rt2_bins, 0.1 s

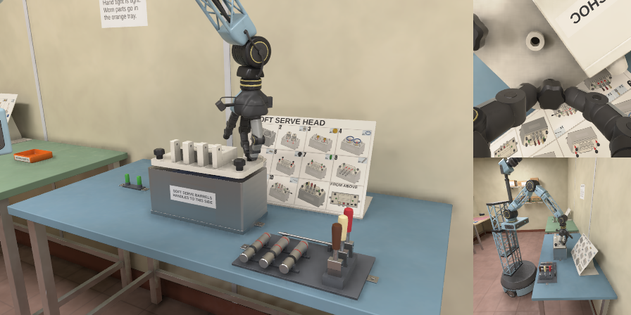R 785 -94 207, 3 7 -100, 39 92 7, 25, tips 0 -26 176, 30 124 157, 0 22 178, -30 124 158. Base. Camera 7 -876 486, 66 71 -26, 73 -68 -3

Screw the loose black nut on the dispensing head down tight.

0 128 128 128 128 128 128 242 128 132 126 128 126 130 128 123 125 128 127 129 128 128 128
